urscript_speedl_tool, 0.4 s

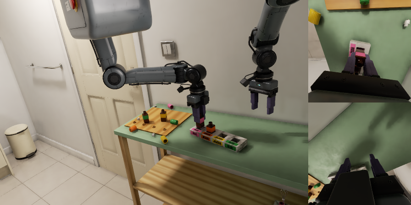R 387 412 845, 0 100 0, 50 0 -87, 60. L 143 460 923, 0 100 0, 76 0 64, 27. Base. Camera 538, -5 36 93, 99 14 0

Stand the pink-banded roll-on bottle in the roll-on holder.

speedl(in_tool([0.000, 0.000, 0.000, 0.00, 0.00, 0.00]), a=5) # right
rq_move(92) # right
speedl(in_tool([0.006, 0.001, 0.038, 0.00, 0.00, 0.00]), a=5) # left
rq_move(255) # left
set_base([0.000, 0.000, 0.000])
